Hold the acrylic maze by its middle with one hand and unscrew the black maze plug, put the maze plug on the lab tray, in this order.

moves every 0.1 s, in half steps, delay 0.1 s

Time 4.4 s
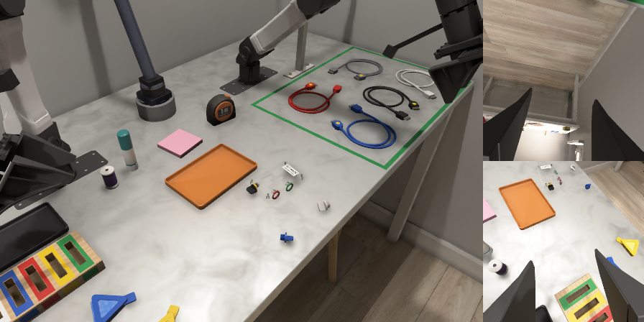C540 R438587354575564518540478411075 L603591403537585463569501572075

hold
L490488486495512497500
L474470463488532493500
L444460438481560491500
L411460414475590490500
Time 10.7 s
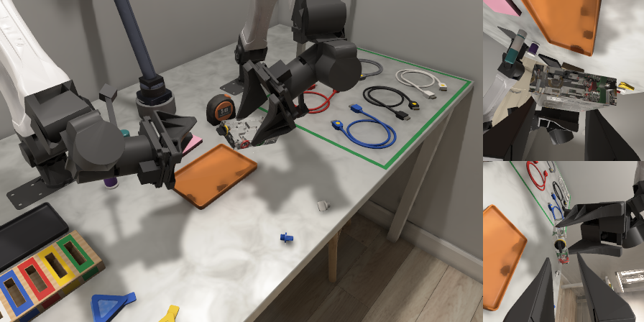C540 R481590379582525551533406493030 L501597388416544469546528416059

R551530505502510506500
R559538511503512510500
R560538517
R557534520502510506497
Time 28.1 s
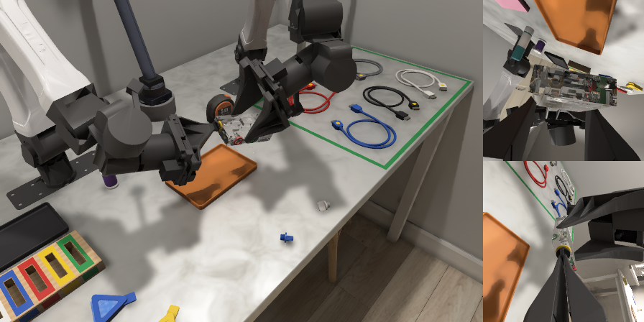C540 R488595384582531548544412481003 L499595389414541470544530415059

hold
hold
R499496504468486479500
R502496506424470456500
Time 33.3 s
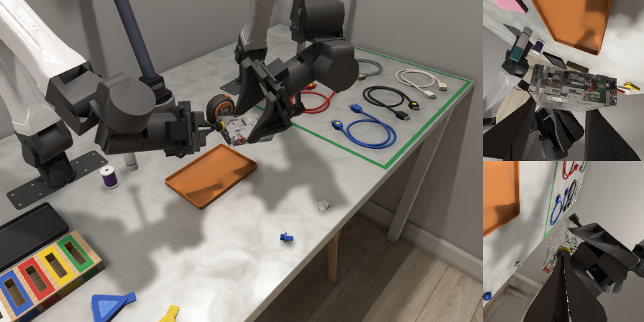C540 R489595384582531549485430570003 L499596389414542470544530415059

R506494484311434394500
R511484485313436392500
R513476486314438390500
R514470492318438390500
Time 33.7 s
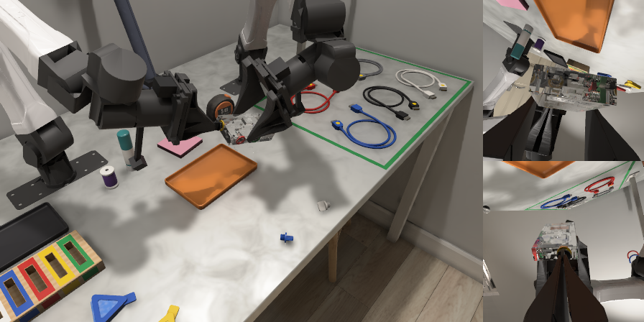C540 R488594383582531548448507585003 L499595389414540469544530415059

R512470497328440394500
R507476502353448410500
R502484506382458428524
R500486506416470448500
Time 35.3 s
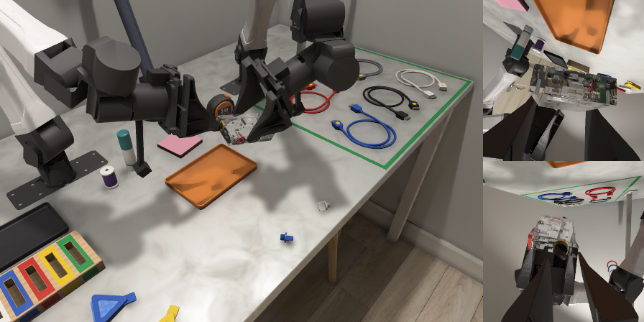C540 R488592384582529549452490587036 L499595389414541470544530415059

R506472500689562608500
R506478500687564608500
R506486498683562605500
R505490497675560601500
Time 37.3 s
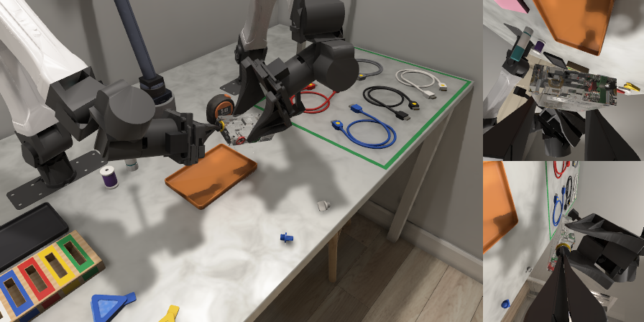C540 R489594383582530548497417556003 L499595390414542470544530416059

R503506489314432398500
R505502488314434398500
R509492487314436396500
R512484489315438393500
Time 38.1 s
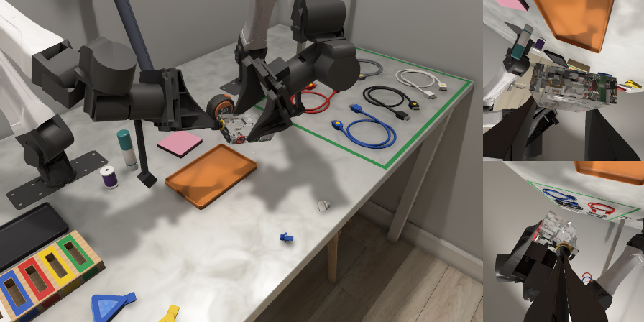C540 R488593384582530549444560558003 L499595389414540470544529415059

R502492499415472450500
hold
R504492499465490478500
R502494501485496489509
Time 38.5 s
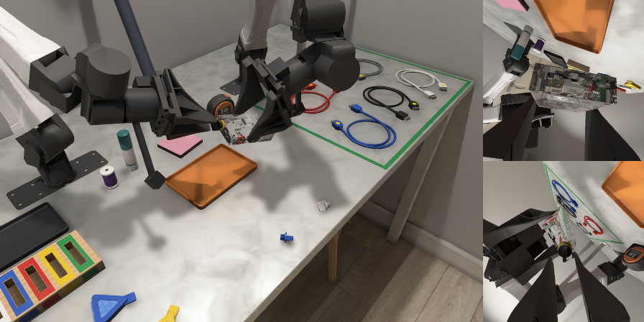C540 R488593384582530548452582531027 L499595389414541470544530415059

R497500505527508516500
R490504511573522543500
R488504516615536569500
R490496517647548588500
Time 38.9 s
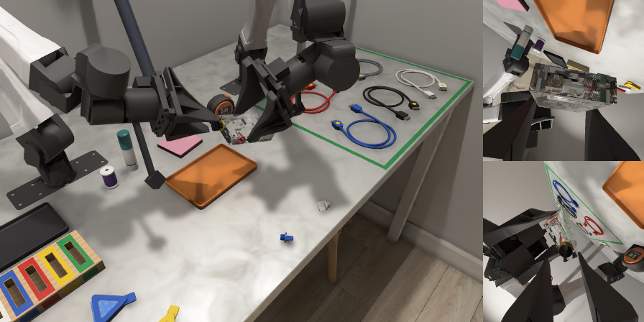C540 R488593384582530548448574542036 L499595389414541470544530415059

R494488516667554599500
R493484514676560605500
R495486514684560609500
R497484511688562610500
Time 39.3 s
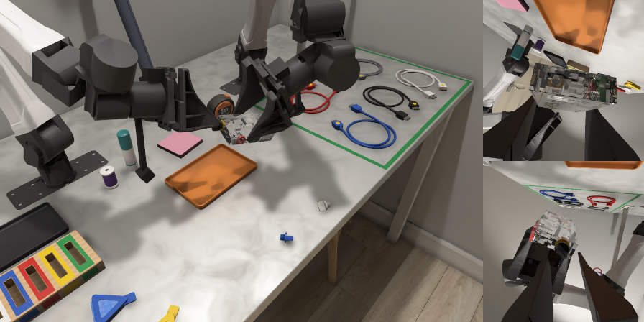C540 R488592384582529549446511584036 L499595389414541470544530415059

R502480508690562609500
R507476504690564609500
R509480502687564608500
R508486500683564605500
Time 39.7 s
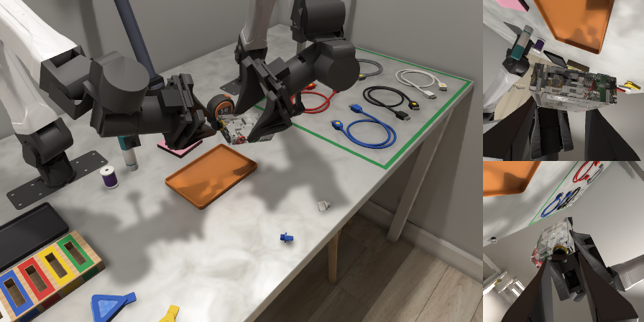C540 R488593384582530549484430570036 L499595389414541470544530415059

R510490497675560599500
R507494496663558594483
R500506500641548581500
R495512503613538568475
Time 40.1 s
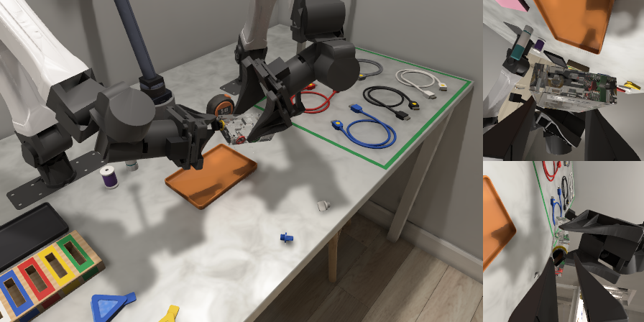C540 R489594384582531548531405508019 L499595389414541470544530415059

R497504503580526543500
R496504501
hold
hold
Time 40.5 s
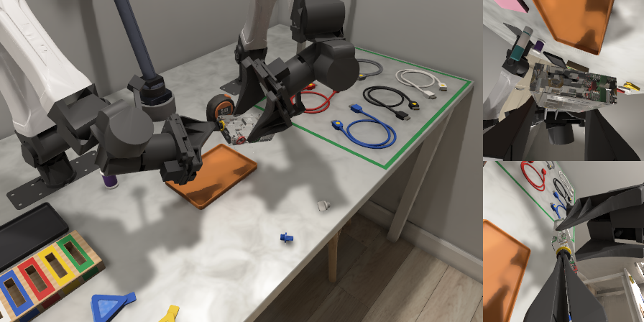C540 R489594384582530548545414477003 L499595389414542470544530415059

hold
R497502505470484479500
R498500507428466455500
R501502502385452431500
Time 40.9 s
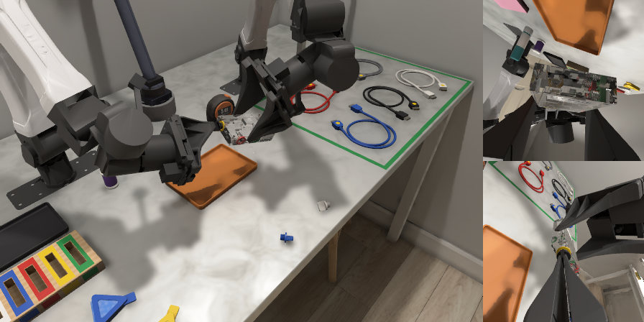C540 R489594384582530548544413480003 L499596390414542470544530416059

R505502495352444415500
R507500488332440403500
R508498483322438396500
R506502484315436393500
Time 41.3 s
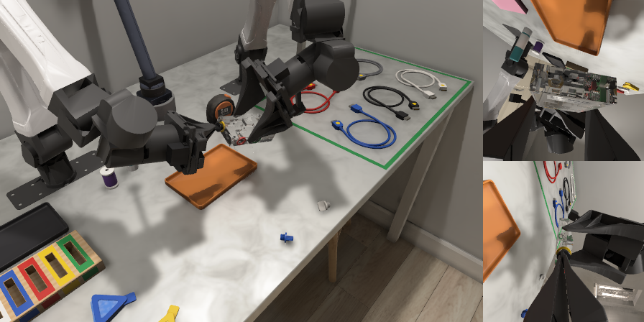C540 R489595384581530549510409539003 L499596389415542470545530415059

R504506484313434394500
R504502484313434394500
R506496484313434394500
R510484483314436391500
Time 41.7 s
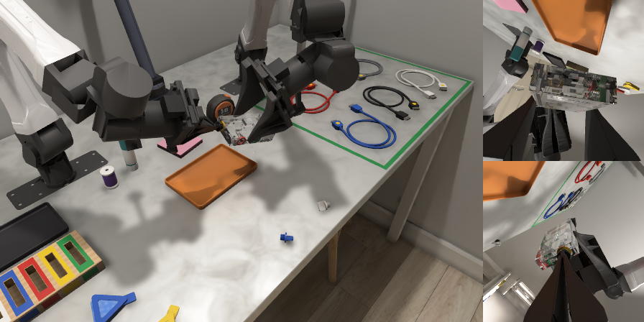C540 R488595384582531549462464585003 L499595389414541470544530415059

R514474484314438390500
R515468488315438387500
R514462492315438387500
R510462497320438388500
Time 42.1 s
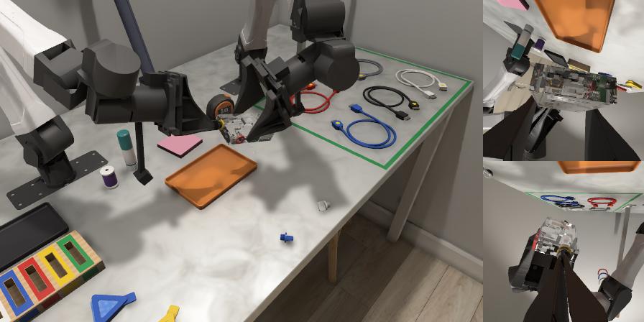C540 R488594383582531548443544569003 L499595389413540470543529415059

R506466500330440394500
R501478504356448409500
R497488503388456426500
R494480500420468447500
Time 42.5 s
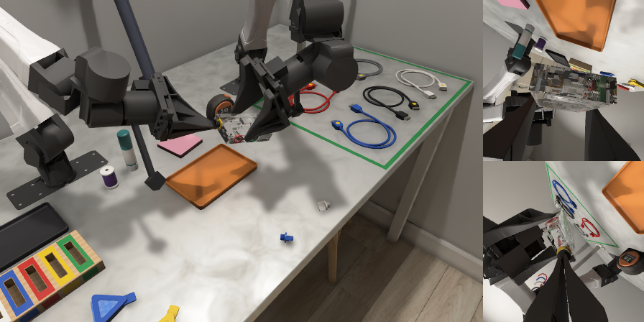C540 R488593383582531549455587520003 L498595389413539470543528414059

R490468492449480462500
R490464494
hold
hold
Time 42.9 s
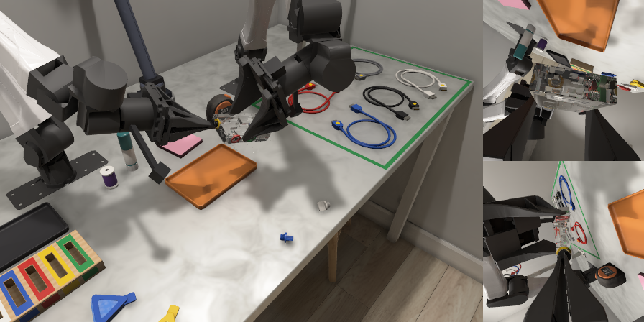C540 R487593383581531550468594495003 L497594389413539471542529414059

hold
R502480499490496484500 L503498505505500497500
R503488503489494480500 L497502511512504499500
R502486506484492471500 L496502518520506497500
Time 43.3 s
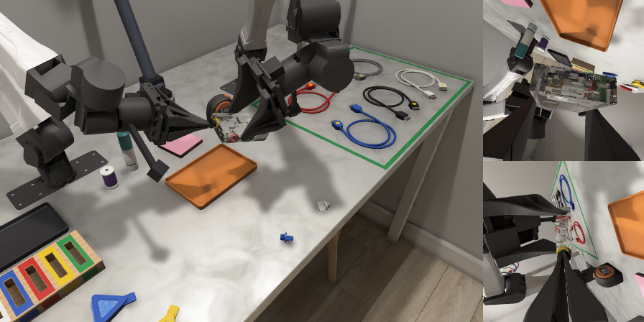C540 R486593383581531550469595493003 L497594389413539471542530414059

R502482506478490462500 L496500524526508497500
R499486504475492461500 L497500521526508497500
R497490505476492463500 L499500519524508498500
R495496503 L502498514520506497500
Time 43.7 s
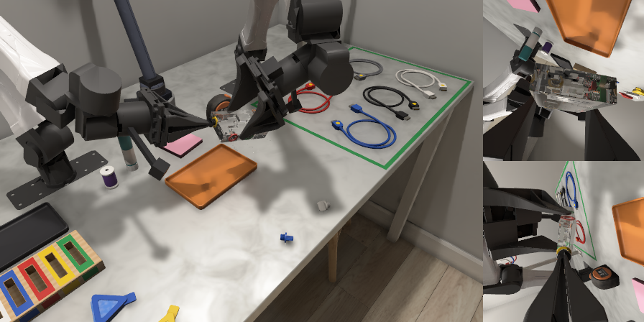C540 R486593384582525551479597486003 L496594391412542477540536416059

R492500502483494475500
R485502498490496484500 L513502509512502497500
R478502493496498493500 L521506511510498497500
R477502492
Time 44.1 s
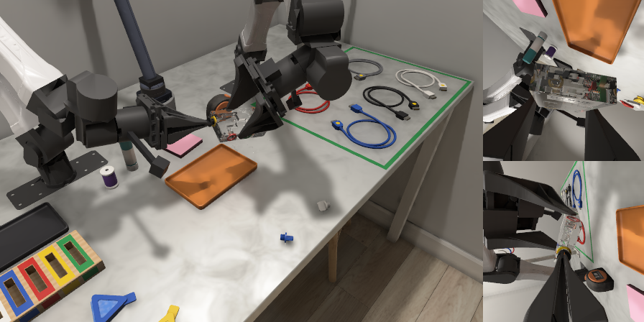C540 R485594385583521552487597480003 L496594392412544481538541417059

hold
L527510509
hold
R488510493 L529512509505498495500
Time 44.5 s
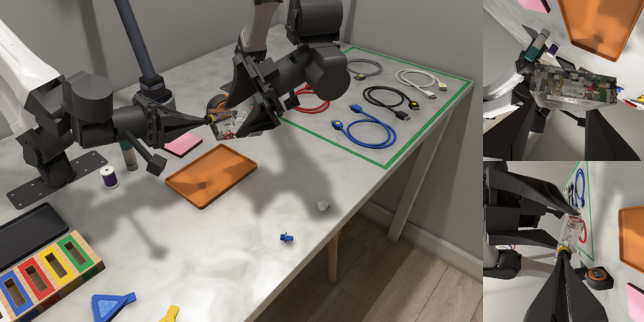C540 R484592385583520552489597479003 L495593392411542481537541417059

R495506497501502502500 L514500505502498499500
R502500499500500500525 L498488501499500502500
R504500501 L494484500
R504500501
L496486499497500503500
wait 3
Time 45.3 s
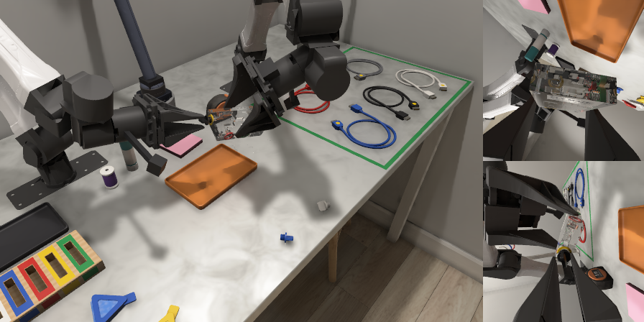C540 R484592385582520553489597480028 L495593392411542481537541417059

hold
R501500498505504505509
R497504503533516531500
R490508511566532561500
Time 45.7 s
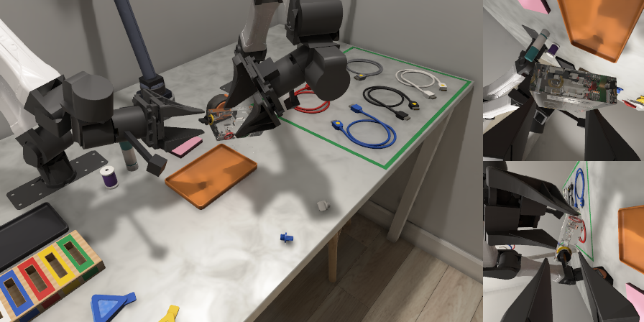C540 R484593385583521553488597481037 L495593392411542481537541417059

R488504516605542586500
R488498516636552601500
R486504510661556611500
R482514511678556619500
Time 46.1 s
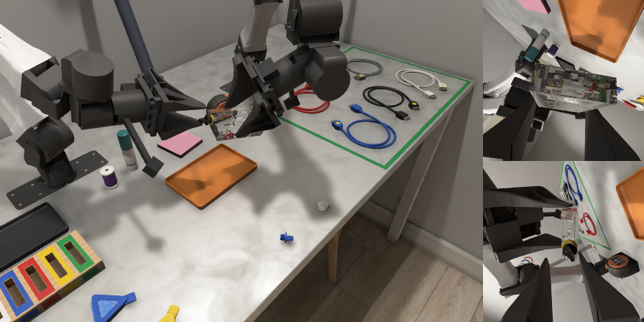C540 R484589387583524550461589522037 L495593392411542481537541417059

R482514517687556621500
R486504518692554619500
R493488514693556615500
R501474512694554608500
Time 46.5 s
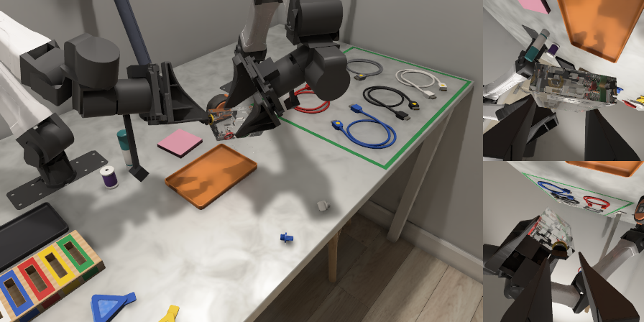C540 R483591387583527549445525580037 L495593392411542481537541417059

R506468509691554607500
R510468506688552604500
R511476501679552598500
R508488498664548591482
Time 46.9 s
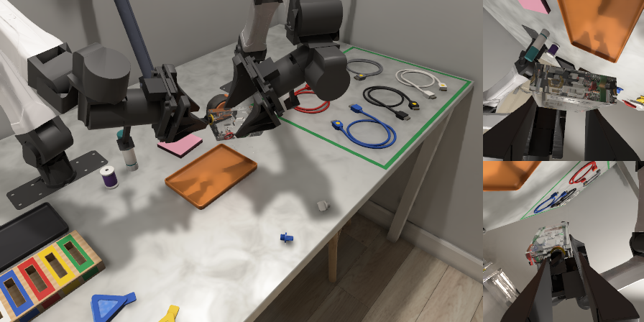C540 R484591387583526549474441576037 L495593392411542481537541417059

R505498497641542579500
R503504495612532564476
R498504501580522545500
hold
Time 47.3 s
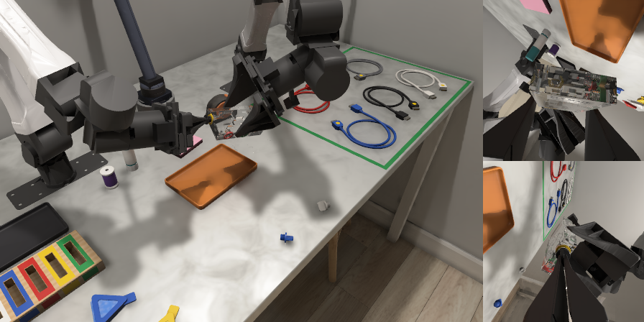C540 R485592386583527548509407535003 L495593392411542481537542417059

hold
hold
L497486497
hold
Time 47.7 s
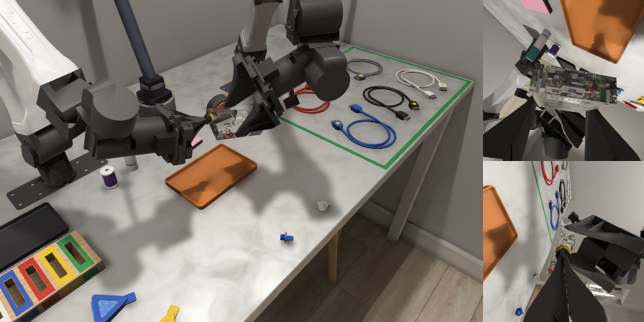C540 R485592386583527548517405525003 L495593392411542481537542417059

hold
R500500500468488479500
R503502497427476459500
R506502492384464435500
R507502488351454419500
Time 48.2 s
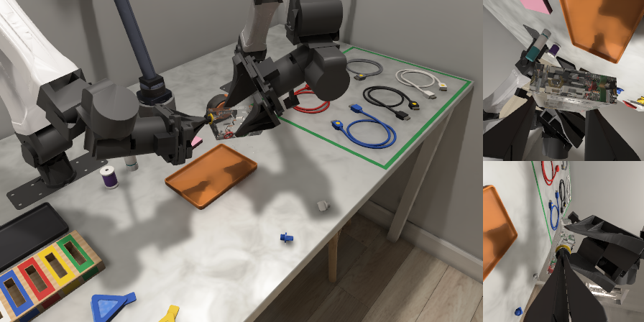C540 R485592386583527549511406533003 L495593392411542481537542417059

R505508486329448408500
R503514487320444405500
R502512485315442402500
R504506484313442400500
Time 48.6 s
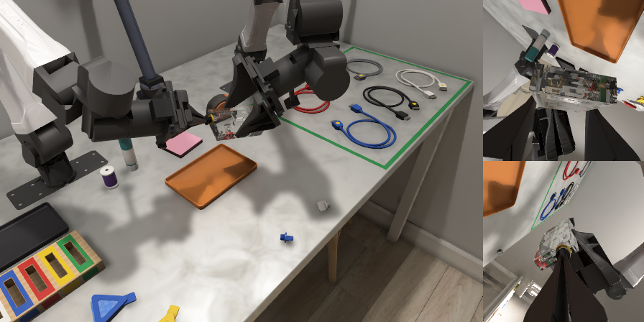C540 R485592386583527549470448580003 L495593392411542481537541417059

R507496486314444398500
R509486487314446396500
R508478492315446393500
R507472496314444391500
